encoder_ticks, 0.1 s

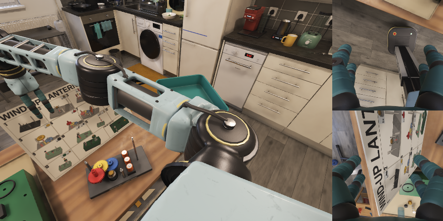R joints 94 16 -80 28 -102 93 30, 669 -257 252, 12 -4 -99, -94 31 -12, 84, tips 18 -50 131, 19 50 131, -19 50 131, -19 -50 131. L joints 126 68 -94 129 -61 104 -26, 329 228 344, 0 0 -100, 0 -100 0, 112, tips 19 66 131, 19 -66 131, -19 -66 131, -19 66 131. Torso joints 798. Base. Head -65 44. Camera 89 -74 622, 30 -65 -70, -91 -42 0
3120,2227,1136,2367,891,3101,2389,84,18,-50,131,19,50,131,-19,50,131,-19,-50,131,3484,2822,974,3518,1357,3226,1754,112,19,66,131,19,-66,131,-19,-66,131,-19,66,131,798,0,0,2048,1308,2549

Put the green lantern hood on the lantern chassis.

3128,2231,1138,2376,892,3112,2393,85,18,-50,131,19,50,131,-19,50,131,-19,-50,131,3484,2822,974,3518,1357,3226,1754,112,19,66,131,19,-66,131,-19,-66,131,-19,66,131,798,0,0,2048,1308,2549
